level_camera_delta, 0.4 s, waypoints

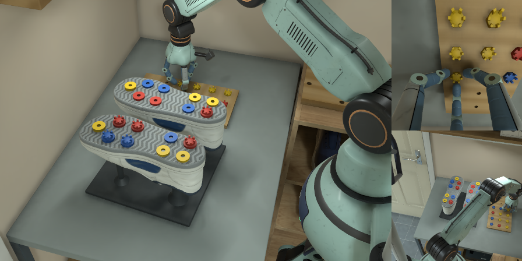R -35 867 1116, 1 100 0, -72 1 -70, 30, tips 0 -24 147, 20 11 146, -20 11 147. Base. Camera 895, 1 70 72, 100 -1 0

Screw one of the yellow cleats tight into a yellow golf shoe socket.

R500501500500500500475t500510500i493497500m506496500 B500500500
